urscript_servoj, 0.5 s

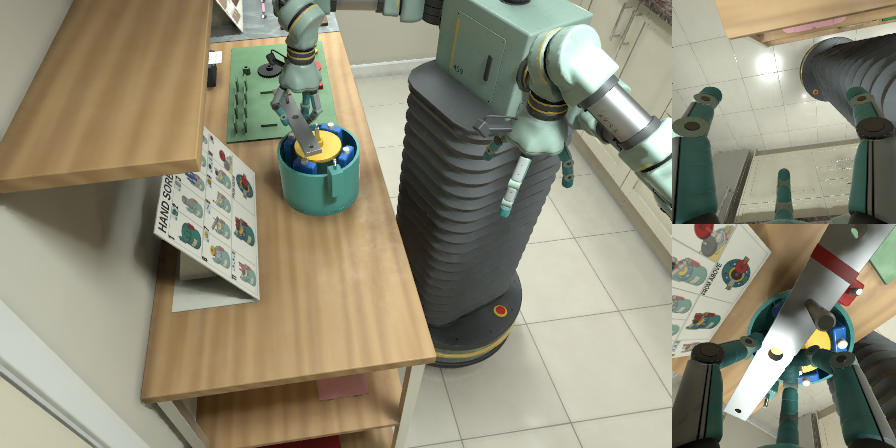R joints 93 32 -76 107 -136 129 35, 489 -131 1097, 10 -1 -99, -99 13 -10, 26, tips 0 -33 147, 6 14 139, -6 14 139. L joints 102 74 -58 133 -127 161 -93, 276 347 1188, 0 0 -100, 1 -100 0, 142, tips 0 82 147, 71 -41 147, -71 -41 147. Torso joints 416. Base. Camera 838 748 1780, -29 -59 -75, -88 47 -3
servoj([1.6177, 0.5531, -1.3276, 1.8612, -2.3769, 2.2572, 0.6172]) # right
rq_move(209) # right
set_thumb([0.000, -0.033, 0.147]) # right
set_index([0.006, 0.014, 0.139]) # right
set_middle([-0.006, 0.014, 0.139]) # right
servoj([1.7779, 1.2832, -1.0179, 2.3166, -2.2185, 2.8154, -1.6146]) # left
rq_move(0) # left
set_thumb([0.000, 0.082, 0.147]) # left
set_index([0.071, -0.041, 0.147]) # left
set_middle([-0.071, -0.041, 0.147]) # left
set_torso([0.416])
set_base([0.000, 0.000, 0.0000])

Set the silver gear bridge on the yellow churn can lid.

servoj([1.6250, 0.5256, -1.3338, 1.8579, -2.3827, 2.2619, 0.6326]) # right
rq_move(236) # right
set_thumb([0.000, 0.005, 0.128]) # right
set_index([-0.012, -0.007, 0.123]) # right
set_middle([0.012, -0.007, 0.123]) # right
set_base([0.000, 0.000, -0.0002])
